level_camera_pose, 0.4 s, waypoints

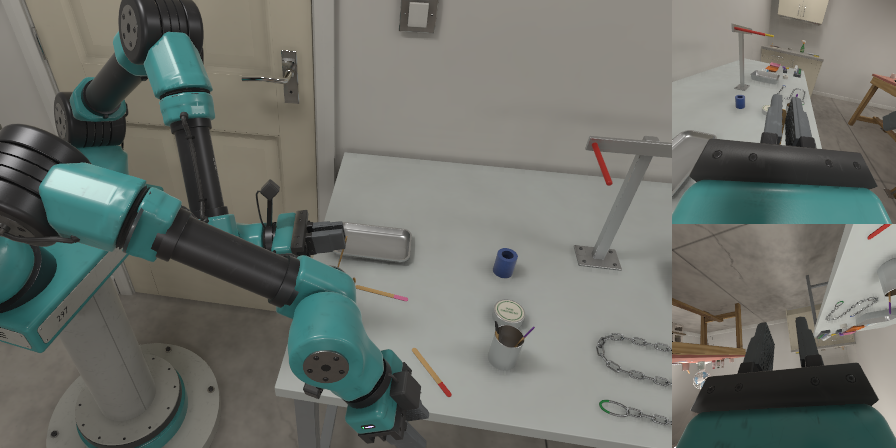R 97 637 335, 57 81 -12, 22 -1 98, 30. L 2 579 643, 98 -18 -4, -4 0 -100, 9. Camera 807, 0 65 76, 100 0 0
R524659334557581488522499598030 L501645411598482496496500400009

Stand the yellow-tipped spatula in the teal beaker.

L499650411596473496496500400000
